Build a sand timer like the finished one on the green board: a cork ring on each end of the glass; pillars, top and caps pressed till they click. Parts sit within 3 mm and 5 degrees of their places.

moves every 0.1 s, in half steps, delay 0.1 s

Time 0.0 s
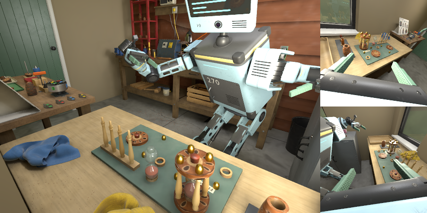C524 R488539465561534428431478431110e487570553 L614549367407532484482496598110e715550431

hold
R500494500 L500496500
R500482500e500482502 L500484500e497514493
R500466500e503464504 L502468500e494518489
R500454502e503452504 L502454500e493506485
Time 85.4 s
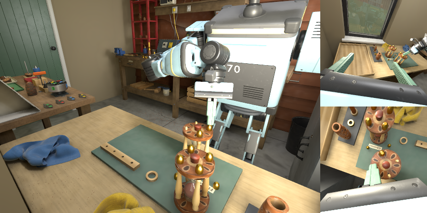C524 R543567365494594466401500517000e497536439 L660522333418533453450496586110e731547416

R550494495498512502536
R567508487498522502500
R575522479498530500500
R568534473498532500500
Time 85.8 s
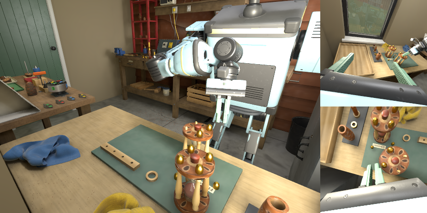C524 R555567363489593466404499529023e507537430 L660522333418532453450496586110e731547416

R551542468496532503500e560500460
R526552465496534503500e545490469
R505556460496534503500
R486556460496532503500
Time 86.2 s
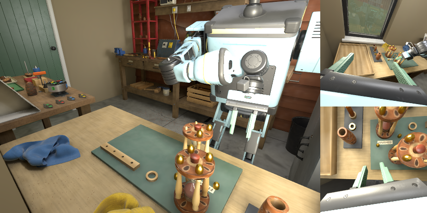C524 R564577356478592468415498553036e519537423 L661522333418532453450496586110e731547416

R472556461496532501500
R458556463496534501500
R450556465496532503500
R445552466496530503500
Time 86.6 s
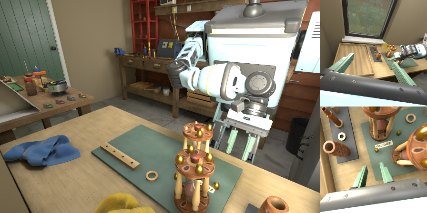C524 R557589348469591472431499572036e525541422 L661522333418532453450496586110e731547416

R445550470496526501500
R457540478498516500500
R473528487498506500500
R489514494498502500500
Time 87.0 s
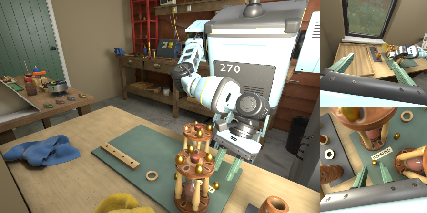C524 R547599342464590476443499582036e528543422 L660522333418532453450496586110e731547416

hold
hold
hold
hold
R498516498
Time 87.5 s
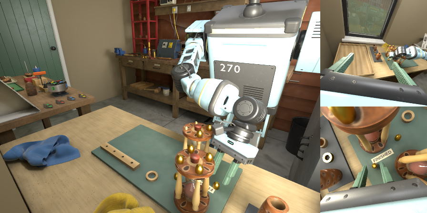C524 R546600341464590476444500583036e528544422 L661522333418532453450496586110e731547416

R495530497
R495534497
R498528498
R500516500
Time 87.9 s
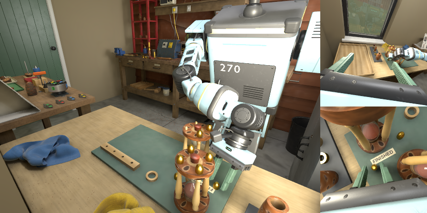C524 R545606341464590476444500583036e530546422 L661522333418532453450496586110e731547416

hold
hold
R500502500500500500464
hold
R500500500
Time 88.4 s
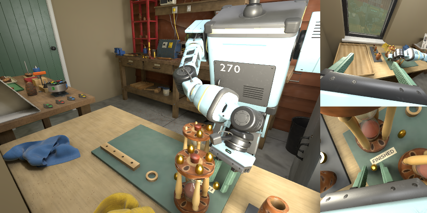C524 R545607341464590476444500583025e530546422 L661522333418532453450496586110e731547416

hold
hold
hold
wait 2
R505490503
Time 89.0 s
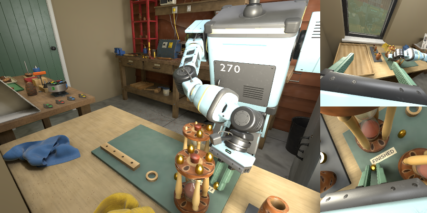C524 R545607341464590476444500583017e530546422 L661522333418532453450496586110e731547416

R512478510
R528466521500498500500
R543456533500496500500
R551442543502494500500
